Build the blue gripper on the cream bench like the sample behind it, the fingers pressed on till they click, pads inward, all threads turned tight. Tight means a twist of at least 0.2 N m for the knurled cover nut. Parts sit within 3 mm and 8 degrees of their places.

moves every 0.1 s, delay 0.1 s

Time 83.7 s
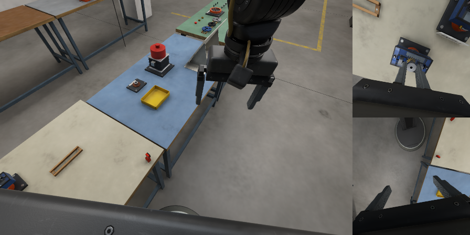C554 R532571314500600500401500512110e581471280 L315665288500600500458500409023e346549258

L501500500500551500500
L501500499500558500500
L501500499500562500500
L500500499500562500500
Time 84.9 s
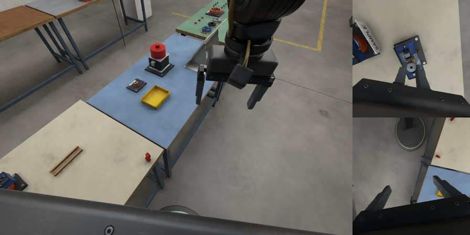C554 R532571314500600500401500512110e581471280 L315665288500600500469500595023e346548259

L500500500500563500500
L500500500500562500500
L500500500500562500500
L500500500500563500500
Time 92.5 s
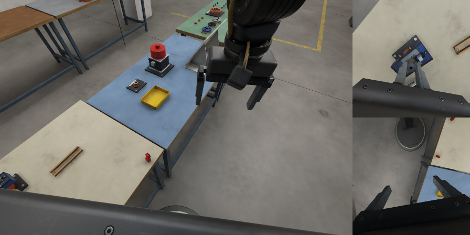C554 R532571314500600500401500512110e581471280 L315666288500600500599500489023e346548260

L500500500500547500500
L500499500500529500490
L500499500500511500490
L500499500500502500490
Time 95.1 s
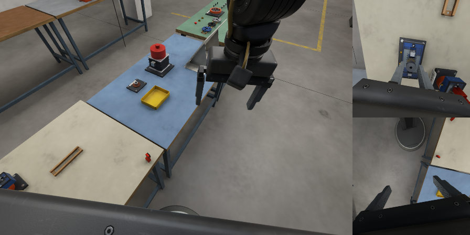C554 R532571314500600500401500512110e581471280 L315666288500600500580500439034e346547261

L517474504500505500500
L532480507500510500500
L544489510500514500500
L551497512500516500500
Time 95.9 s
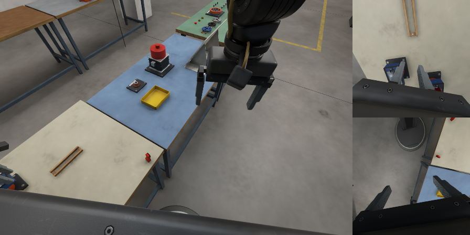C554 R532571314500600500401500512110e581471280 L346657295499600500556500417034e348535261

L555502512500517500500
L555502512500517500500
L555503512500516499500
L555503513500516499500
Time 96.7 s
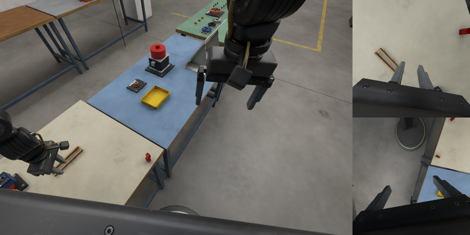C554 R532571314500600500401500512110e581471280 L391659305500600500511500401034e348565266

L541502510500512500500e517526536
L540502509500512500500e518511542
L539501509499512500500e520505545
L541501509499512500500e524503548
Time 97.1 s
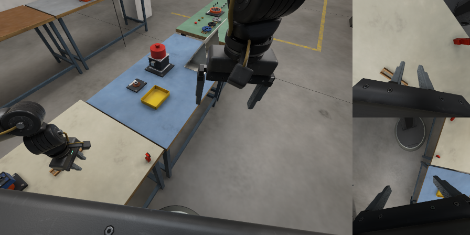C554 R532571314500600500401500512110e581471280 L408659309500600500493500400034e355577280

L547502510500514500500e532501555
L552502512500516500500e540501559
L554502512500517500500e548499559
L555502512500517500500e551496556
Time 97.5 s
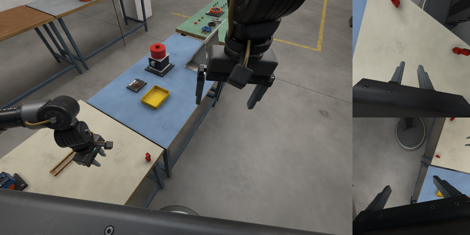C554 R532571314500600500401500512110e581471280 L427660313500600500473500404034e368578302

L555502512500517500500e556491553
L555502512500517500500e560486549
L555502511500517500500e563482544
L553503511500516500500e563480537
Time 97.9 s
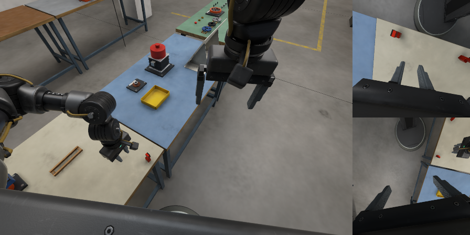C554 R532571314500600500401500512110e581471280 L450661318500600500450500413034e390575324

L550507511500515500500e558484529
L541513509500512500500e545499517
L528519506500508499500e530511506
L515521503500505499500
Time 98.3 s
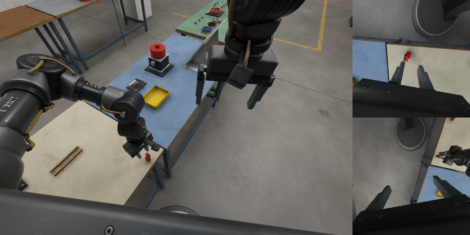C554 R532571314500600500401500512110e581471280 L468665322499600500434500425034e414570336

L505518501
L500513500
L500508499
L500506500
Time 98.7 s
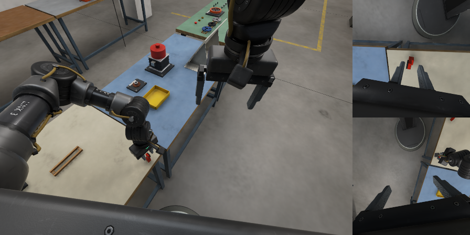C554 R532571314500600500401500512110e582471280 L471672323500600500432500427034e419575336

hold
L500502500
hold
hold
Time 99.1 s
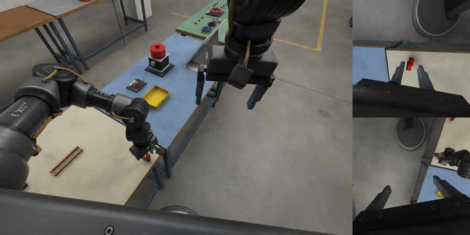C554 R532571314500600500401500512110e581471280 L471674323500600500432500427034e418576336

hold
hold
L498503505500499500500
L495507509500498500500
L496513507
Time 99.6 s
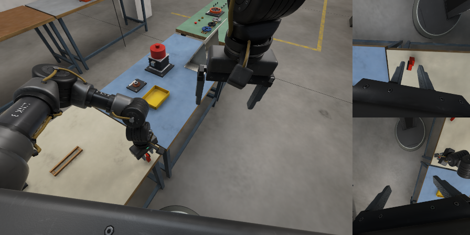C554 R532571314500600500401500512110e581471280 L470674324500600500433500426034e418577336

L498518503
L500519500
L500516500
L500510500
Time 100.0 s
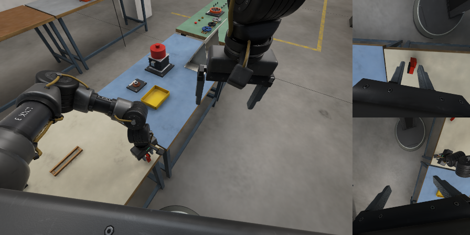C554 R532571314500600500401500512110e581471280 L470682326500600500433500426034e417582334

hold
hold
L500499500500500500466
hold
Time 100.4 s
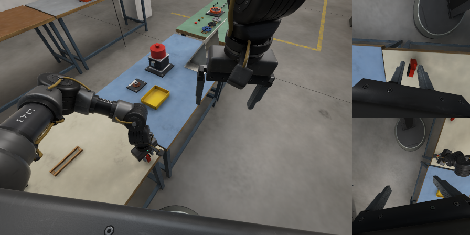C554 R532571314500600500401500512110e581471280 L470683326500600500433500426034e418583334

hold
L500500500
hold
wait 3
L498488501500498500500
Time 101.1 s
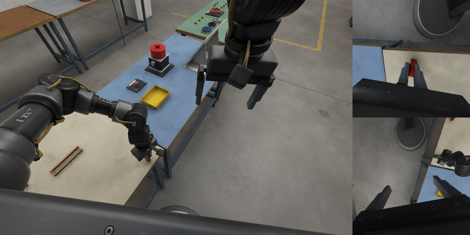C554 R532571314500600500401500512110e581471280 L470683326500600500433500426013e417582334

L495476503500495500500
L485472510500485500500
L473476517499475500500
L463481523499467500500
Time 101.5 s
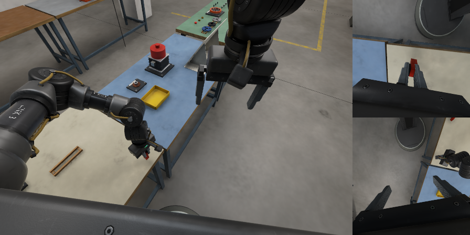C554 R532571314500600500401500512110e581471280 L465674328500600500445500417013e410575334

L458485527500462500500
L455488528500459501500
L455488529500459501500
L456487528500459500500
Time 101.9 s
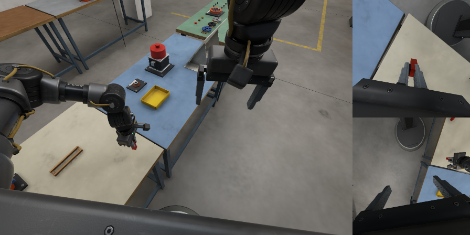C554 R532571314500600500401500512110e582471280 L451669338500600500488500401013e398571329

L456487528501459500500e471487485
L455488528501459500500e477489487
L455488528500459501500e479489487
L455488528500459500500
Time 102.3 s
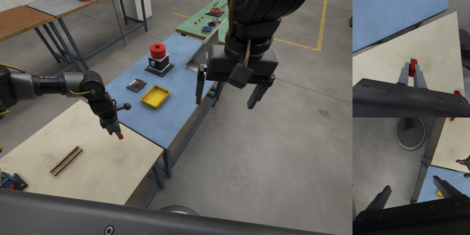C554 R532571314500600500401500512110e581471280 L432663350500600500546500411013e386566323

L456488528500459500500
L456488529500459501500
L456488528500459501500
L457488528501459501500
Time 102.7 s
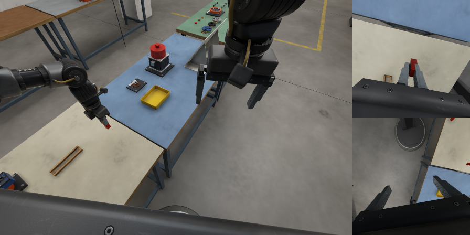C554 R532571314500600500401500512110e582471280 L414659361500600499588499452013e380563319

L456488528501459501500
L456488528500460501500
L458489526500462500500e510494509
L466491522500468500500e513492510
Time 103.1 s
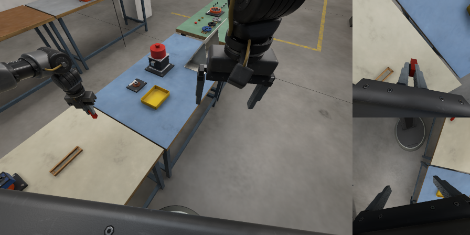C554 R532571314500600500401500512110e581471280 L395654373500600499600500509013e380562319

L475492517501476501500
L487495509501487501500
L495498503
hold
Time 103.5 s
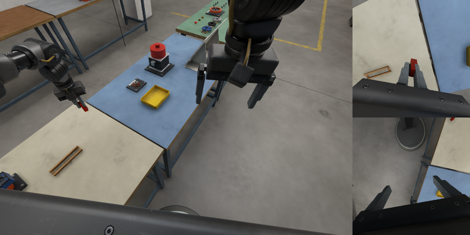C554 R532570314500600500401500512110e581471279 L384650380500600500590500544013e384560323

hold
hold
B500500503
B500500513
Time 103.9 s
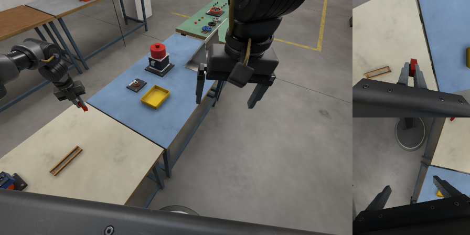C554 R532570314500600500401500512110e582471279 L384651380500600500590500544013e384560323

B500500527
L498499499 B500500541
L497500498 B500500553
R497500500 L497500498500499500500 B500500563
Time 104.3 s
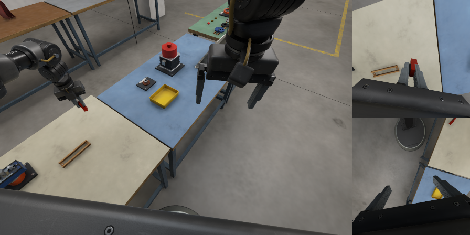C554 R532570314499600500401499512110e582471278 L384650380500600500590500544013e386560325

B500500568
B500500573
R500499499 L500499499 B500500575
R500499499 B500500571
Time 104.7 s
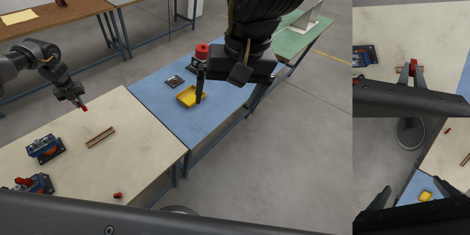C554 R532570314500600500401500512110e581471279 L384650380500600500590500544013e383560322

B500500567
B500500561
B500500550
L502499500 B500500538
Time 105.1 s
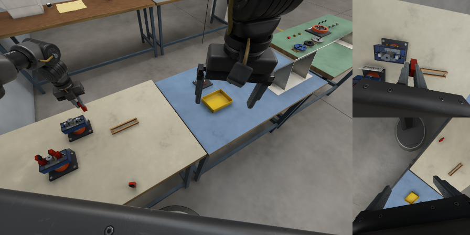C554 R532570314500600500401500512110e583471278 L384650380500600500590500544013e386560325

L503499501 B500500524
R503500499 B500500511
L503499501
hold
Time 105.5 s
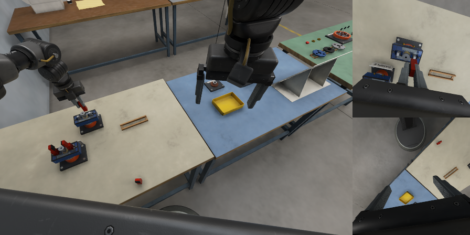C554 R532570314500600500401500512110e582471280 L384650380500600500590500544013e384560323

R501500500
hold
L499500500500501500500
L500500500
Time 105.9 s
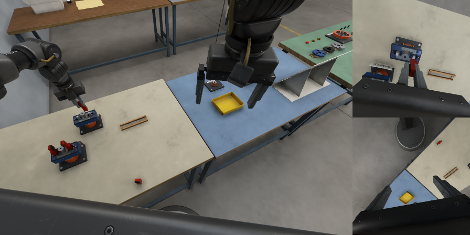C554 R532570314500600500401500512110e581471279 L384650380500600500590500544013e384560323

hold
hold
hold
hold
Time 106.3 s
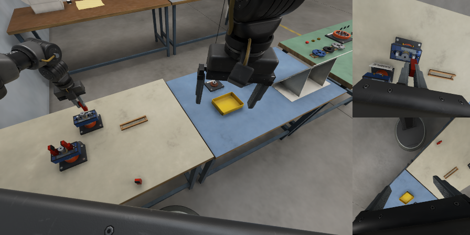C554 R532570314500600500401500512110e581471279 L384650380500600500590500544013e384560323

L501508504
L502515507
L502512506
L501504503
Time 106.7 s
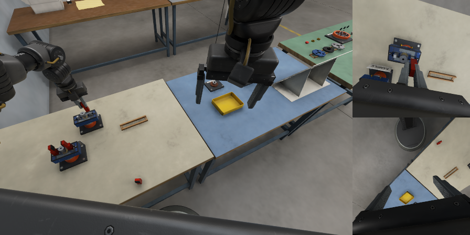C554 R532570314500600500401500512110e582471280 L385654382500600500590500544013e387562325

hold
hold
hold
hold
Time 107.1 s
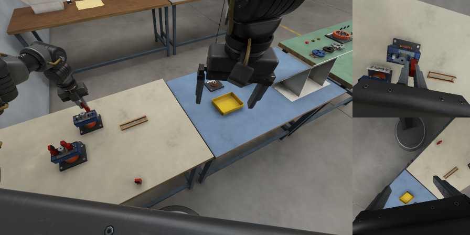C554 R532570314500600500401500512110e582471280 L385654382500600500590500544013e388563326

hold
L500501498
L499502495
L498503495
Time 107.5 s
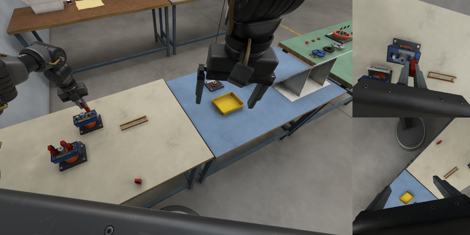C554 R532570314500600500401500512110e581471279 L385655381500600500590500544013e388563325

L499504497
L500505499
L500506500
L500507500
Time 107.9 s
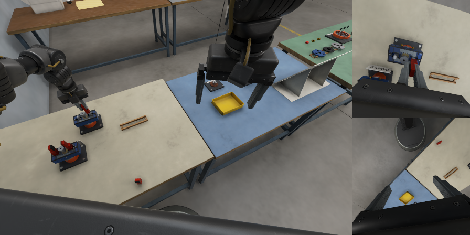C554 R532570314500600500401500512110e582471280 L384657381500600500590500544013e387564324

L500508499
L500505499
hold
hold
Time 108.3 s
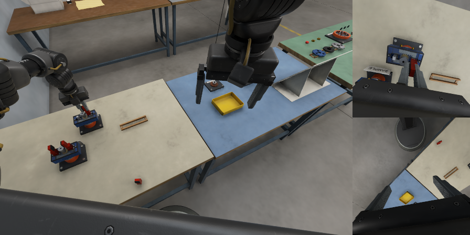C554 R532570314500600500401500512110e581471279 L384659380500600500590500544013e387566324

hold
L501502501
L501504501
L501507500
L500507500
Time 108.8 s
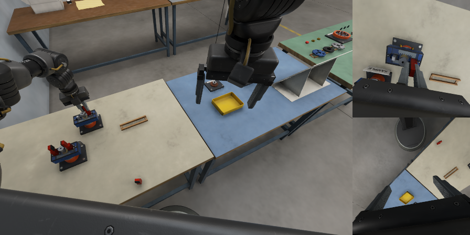C554 R532570314500600500401500512110e581471279 L384660381500600500590500544013e388567325

L500508500
L500511499
hold
L500510500
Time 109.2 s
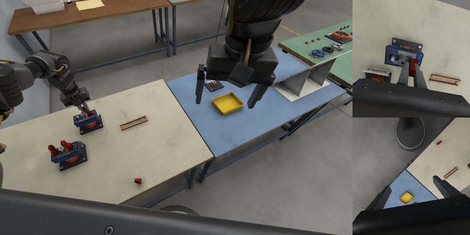C554 R532570314499600500401499512110e581471281 L384661382500600501590500544013e388567326

hold
hold
hold
L500507500
L500503500
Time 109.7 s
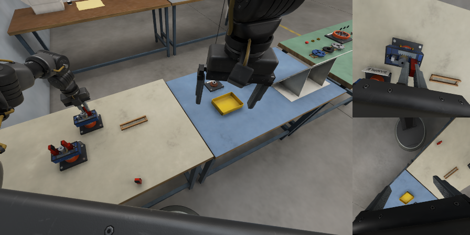C554 R532570314500600500401500512110e581471280 L384661382500600501590500544013e388567326

L500500500
L500497500
L500496500
hold
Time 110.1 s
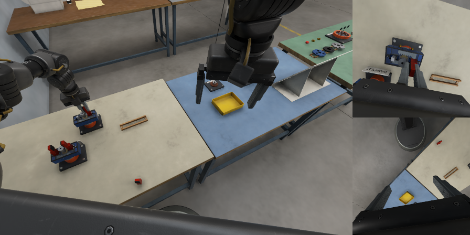C554 R532570314500600500401500512110e582471279 L385661380500600500590500543013e388566324

L500497499500500500500
hold
hold
L501499499
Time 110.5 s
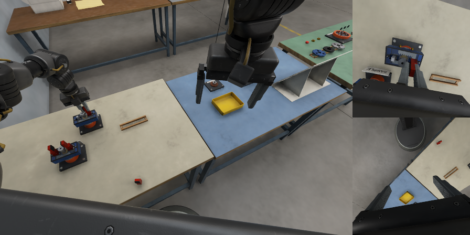C554 R532570314500600500401500512110e582471279 L385661381500600500590500543013e388567325

L501501499
L501502499
hold
hold
hold
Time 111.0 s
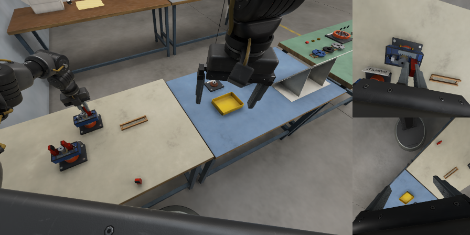C554 R532570314500600500401500512110e581471280 L384661381500600500590500544013e388567325

L500501500500500500510
hold
hold
hold
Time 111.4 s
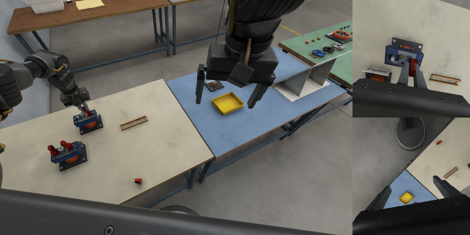C554 R532570314500600500401500512110e581471280 L385661381500600500590500544021e388567325

hold
hold
hold
hold
L500488500
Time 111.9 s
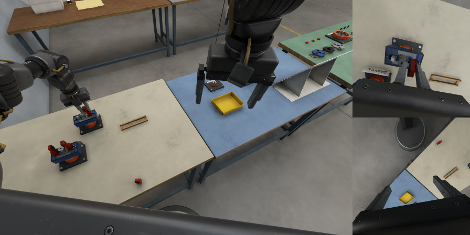C554 R532570314500600500401500512110e581471279 L385661381500600500590500544023e388567325

L500476500
L501468499500501500500
L504469495499503500509
L513476485499510500500e482481488
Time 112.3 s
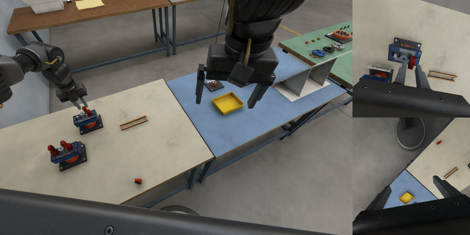C554 R532570314500600500401500512110e582471279 L385650380500600500591500542023e384560323

L523485474500517500500e475481481
L531495464500523500500e475485480
L535502459500527499500e480491484
L538509457499528499500
